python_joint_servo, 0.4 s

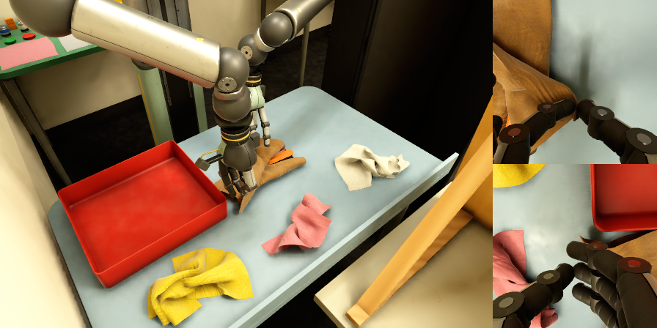R joints 71 26 -102 82 -64 -18 -37, 540 -144 113, 9 0 -100, -100 0 -9, 0, tips 0 -9 144, 23 2 146, 0 5 147, -23 3 146. L joints 45 24 -85 103 -68 -43 153, 358 -3 96, 7 -20 -98, -100 1 -8, 0, tips 0 11 145, 23 -78 145, 0 -7 147, -23 -78 145. Torso joints 917. Base. Camera 974 -440 714, -58 41 -70, 60 80 -2
right.servo_j([1.237, 0.462, -1.788, 1.424, -1.110, -0.317, -0.642])
right.gripper.move(0.000)
right.move_thumb(0.000, -0.009, 0.144)
right.move_index(0.023, 0.002, 0.146)
right.move_middle(0.000, 0.005, 0.147)
right.move_ring(-0.023, 0.003, 0.146)
left.servo_j([0.784, 0.417, -1.482, 1.803, -1.182, -0.752, 2.667])
left.gripper.move(0.000)
left.move_thumb(0.000, 0.011, 0.145)
left.move_index(0.023, -0.078, 0.145)
left.move_middle(0.000, -0.007, 0.147)
left.move_ring(-0.023, -0.078, 0.145)
torso.move(0.917)
base.move(0.000, 0.000, 0.000)

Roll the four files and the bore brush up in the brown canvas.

right.move_thumb(0.000, -0.008, 0.144)
right.move_middle(0.000, 0.002, 0.146)
left.servo_j([0.774, 0.422, -1.488, 1.799, -1.154, -0.753, 2.637])
left.move_thumb(0.000, 0.000, 0.141)
left.move_middle(0.000, 0.009, 0.139)
left.move_ring(-0.023, -0.077, 0.145)
